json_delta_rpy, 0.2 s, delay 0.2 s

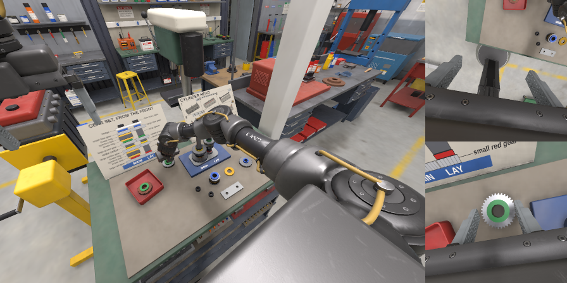R 733 -166 65, 50 -1 -87, -2 -100 0, 60. L 454 56 555, 0 0 -100, 0 -100 0, 110. Base. Head -35 43. Camera 118 -47 724, 60 -42 -68, -57 -82 0

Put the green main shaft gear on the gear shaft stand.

{"right": {"position": {"x": 1.6, "y": -0.7, "z": -10.7}}}
